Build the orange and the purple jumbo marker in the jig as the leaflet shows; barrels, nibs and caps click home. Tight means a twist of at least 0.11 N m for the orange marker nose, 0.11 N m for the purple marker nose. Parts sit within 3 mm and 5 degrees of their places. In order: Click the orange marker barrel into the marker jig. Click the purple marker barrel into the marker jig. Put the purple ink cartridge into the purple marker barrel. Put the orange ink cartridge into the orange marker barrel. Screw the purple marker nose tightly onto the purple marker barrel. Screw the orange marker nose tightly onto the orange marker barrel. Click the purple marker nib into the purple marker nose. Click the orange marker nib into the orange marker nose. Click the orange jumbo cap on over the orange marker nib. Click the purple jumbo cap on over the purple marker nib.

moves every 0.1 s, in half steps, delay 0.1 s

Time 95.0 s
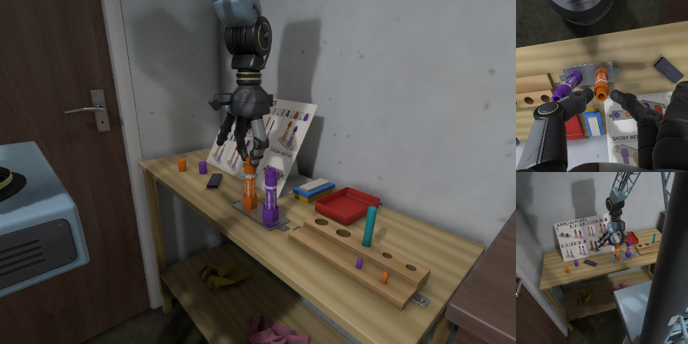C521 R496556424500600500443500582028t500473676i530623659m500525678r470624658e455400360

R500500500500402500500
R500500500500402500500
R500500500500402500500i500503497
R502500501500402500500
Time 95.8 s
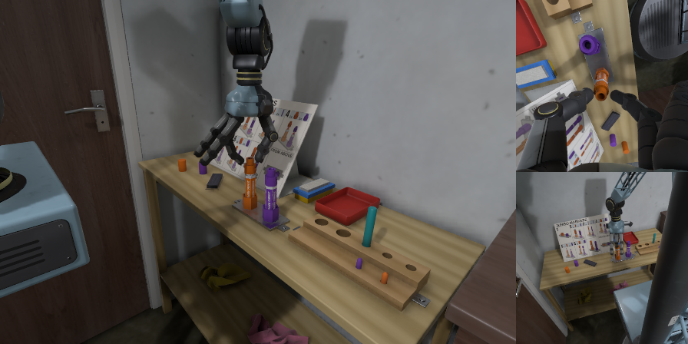C521 R496556424500600500411500454029t500473676i530622659m500525678r470625657e467402351

R502500501500404500500
R500500500500438500500
hold
hold
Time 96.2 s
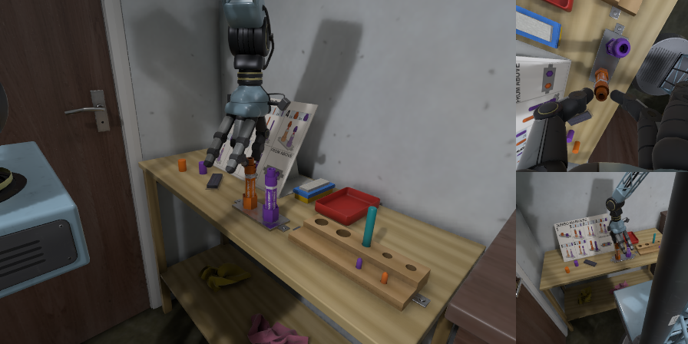C521 R496556424500600500449500414029t500473676i530622659m500525678r470625657e474405346

hold
R500500500500506500500t500502500i500502498m500499500
R500502500500512500500t500505500m500495500
R500500500500520500500
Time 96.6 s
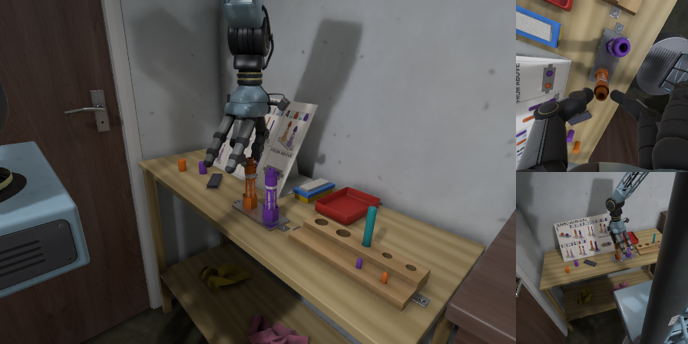C521 R496556424500600500446500416028t500474676i530622660m500525678r470625657e474405346

R498500499500528500500t500505500i500503497m500495500
R498500499500540500500t500505500m500495500
R500502500500554500500t500500501m500495500
R500502500500574500500t500506498i500503498m500491497r500498502
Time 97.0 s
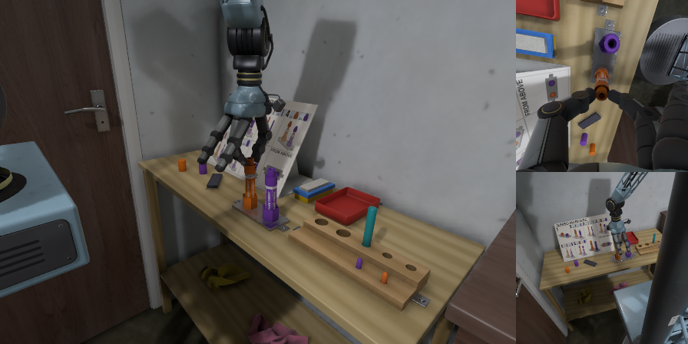C521 R496556425500600500427500431018t500478676i530621660m500519678r470625657e472404347

R499502497500590500500t500515494i500499500m500478490r500494505
R500500500500598500500t500524489i500495504m500467482r500493506
R500500500500598500500t500524489i500492506m500467483r500493506
R501498498500598500500t500524489i500492506m500466483r500492506
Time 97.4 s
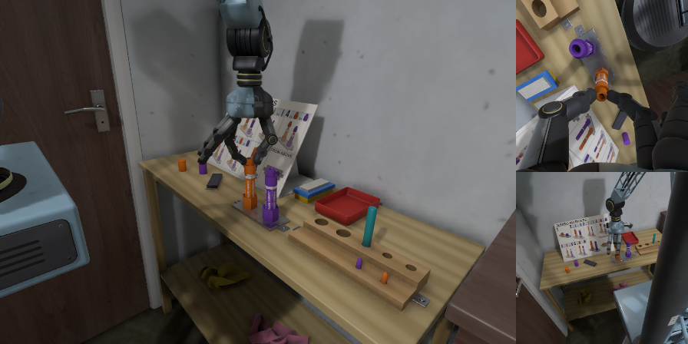C521 R496557424500600500401500489014t500480675i530619662m500517677r470619662e466402352

R499498497500600500500i500492506r500492506
R500498500500600500500i500492505r500492506
R500498500500598500500i500492505m500466482r500492505
R500498500500598500500i500492505r500493504
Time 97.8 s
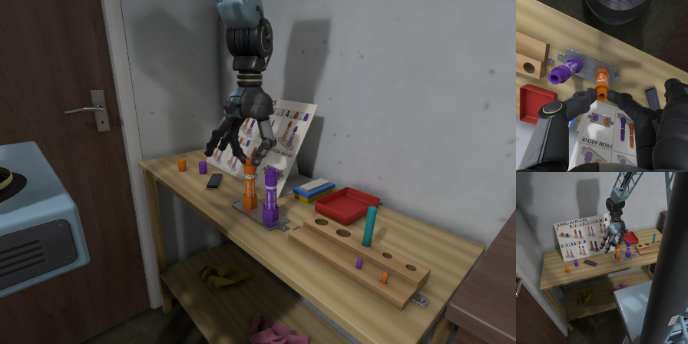C521 R496557424500600500418500558013t500480675i530609669m500517677r470611668e460401357

R500498500501600498500i500492505r500497502
R500498500501600498500i500492504r500495503
R500498500500598500500
R500500500500598500500r500497502
